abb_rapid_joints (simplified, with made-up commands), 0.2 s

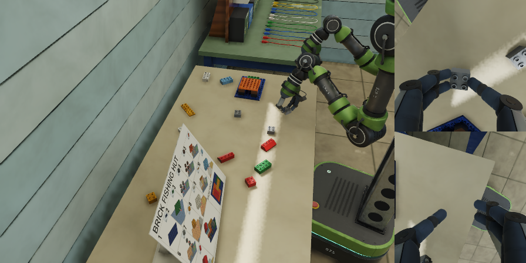R joints -7 -10 138 18 -92 157, 402 -149 863, 0 0 -100, -81 -59 0, 45, tips 0 -31 145, 12 31 146, -12 31 146. L joints -27 -9 126 -37 -107 -106, 393 117 804, 4 -12 -99, 50 86 -8, 26, tips 0 20 144, 12 -22 146, -12 -23 146. Torso joints 540. Base. Camera 88 1280 1724, 42 -61 -67, -84 -54 -4
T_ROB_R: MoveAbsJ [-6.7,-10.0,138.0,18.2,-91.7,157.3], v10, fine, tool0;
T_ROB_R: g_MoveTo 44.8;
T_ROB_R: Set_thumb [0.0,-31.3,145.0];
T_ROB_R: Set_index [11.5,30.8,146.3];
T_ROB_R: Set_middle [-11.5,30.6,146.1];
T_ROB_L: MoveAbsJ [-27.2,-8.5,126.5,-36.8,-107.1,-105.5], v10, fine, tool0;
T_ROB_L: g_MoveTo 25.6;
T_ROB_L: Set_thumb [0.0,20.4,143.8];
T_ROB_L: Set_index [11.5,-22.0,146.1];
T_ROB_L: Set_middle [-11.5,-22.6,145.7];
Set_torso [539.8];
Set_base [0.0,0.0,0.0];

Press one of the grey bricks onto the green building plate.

T_ROB_R: MoveAbsJ [-6.7,-10.0,138.0,18.3,-91.6,157.3], v10, fine, tool0;
T_ROB_R: g_MoveTo 44.9;
T_ROB_R: Set_thumb [0.0,-30.7,144.5];
T_ROB_R: Set_index [11.5,30.1,146.3];
T_ROB_R: Set_middle [-11.5,30.2,146.0];
T_ROB_L: MoveAbsJ [-30.6,2.3,115.4,-36.7,-105.3,-110.7], v400, fine, tool0;
T_ROB_L: g_MoveTo 11.0;
T_ROB_L: Set_thumb [0.0,-0.3,135.0];
T_ROB_L: Set_index [11.5,-3.0,139.3];
T_ROB_L: Set_middle [-11.5,-4.7,140.0];
